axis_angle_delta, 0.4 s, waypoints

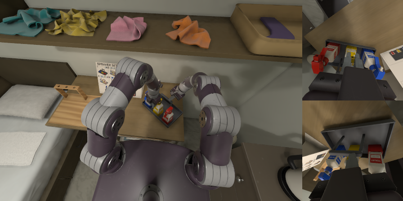R 537 -88 162, 0 40 -92, -64 -71 -31, 0. L 438 44 211, 0 1 -100, 63 77 1, 13. Base. Camera 8 8 921, 55 6 -83, 11 -99 0

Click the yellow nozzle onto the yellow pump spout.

right position: 0.0 0.0 -1.0; rotation: 0.03 1.00 0.09 0.3; gripper: 0.0
left position: 0.9 -0.5 0.0; rotation: -0.66 0.12 -0.74 0.8; gripper: 0.0
base: 0.0 0.0 0.0
